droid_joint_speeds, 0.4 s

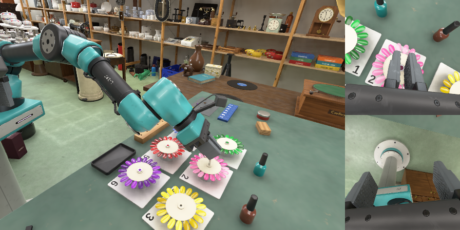R joints -12 15 117 -24 55 28, 503 -254 223, 0 0 -100, 0 -100 0, 94. L joints -21 77 46 -65 26 -123, 949 -78 89, 75 -9 -66, -12 -99 0, 11. Camera 890 -495 401, -12 88 -47, 98 17 7

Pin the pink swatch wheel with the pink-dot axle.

[0.00, 0.00, 0.00, 0.00, 0.00, 0.00, 0.00, 0.01, 0.01, 0.01, -0.04, -0.01, 0.04, 1.00]
